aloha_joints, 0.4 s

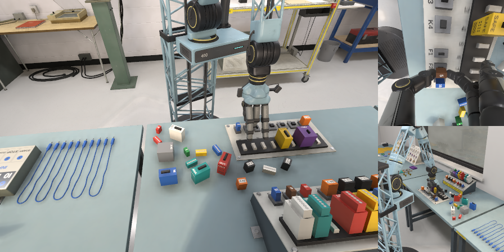R joints -3 30 -8 134 13 12 4, 531 -39 58, 7 -3 -100, 93 -35 8, 19, tips 0 -22 175, 30 102 174, 0 20 177, -30 98 176. Torso joints 517. Camera 964 -509 585, -67 30 -68, 44 90 -3
[-0.055, 0.531, -0.138, 2.346, 0.227, 0.201, 0.073, 0.12, 0.000, -0.022, 0.175, 0.030, 0.102, 0.174, 0.000, 0.020, 0.177, -0.030, 0.098, 0.176, 0.517]

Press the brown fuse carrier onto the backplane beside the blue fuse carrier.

[-0.044, 0.557, -0.125, 2.344, 0.232, 0.174, 0.069, 0.03, 0.000, 0.007, 0.160, 0.030, 0.108, 0.170, 0.000, -0.025, 0.150, -0.030, 0.098, 0.176, 0.517]
